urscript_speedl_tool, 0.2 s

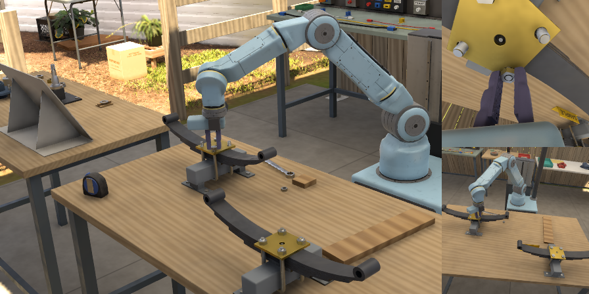R -60 695 1755, -1 100 0, 100 1 -5, 16. Camera 824, -3 37 93, 100 7 0

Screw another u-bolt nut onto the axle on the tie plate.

speedl(in_tool([-0.003, 0.000, 0.002, 0.01, 0.00, 0.33]), a=5)
rq_move(233)
